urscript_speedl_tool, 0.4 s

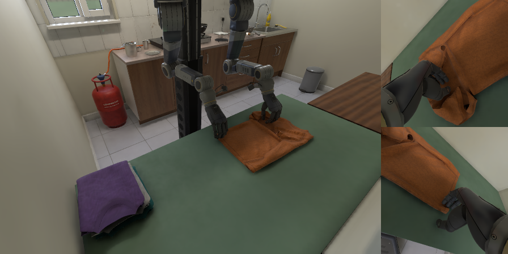R 124 534 653, 0 100 0, 50 0 -87, 45, tips 15 17 124, 21 77 125, 4 77 125, -13 77 122, -28 80 109. L 384 533 745, -5 99 9, -49 -10 86, 12, tips 15 -34 124, 21 -60 125, 4 -60 125, -12 -61 122, -28 -63 109. Base. Camera 1354, -1 61 79, 100 2 0

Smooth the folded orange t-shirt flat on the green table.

speedl(in_tool([0.000, 0.000, 0.000, 0.00, 0.00, 0.00]), a=5) # right
rq_move(136) # right
set_thumb([0.000, 0.000, 0.000]) # right
set_index([0.000, 0.000, 0.000]) # right
set_middle([0.000, 0.000, 0.000]) # right
set_ring([0.000, 0.000, 0.000]) # right
set_little([0.000, 0.000, 0.000]) # right
speedl(in_tool([-0.001, 0.012, 0.001, 0.06, 0.01, 0.00]), a=5) # left
rq_move(192) # left
set_thumb([0.000, 0.011, 0.000]) # left
set_index([0.000, -0.012, 0.000]) # left
set_middle([0.000, -0.014, 0.000]) # left
set_ring([0.000, -0.012, 0.000]) # left
set_little([0.000, -0.010, 0.000]) # left
set_base([0.000, 0.000, 0.000])
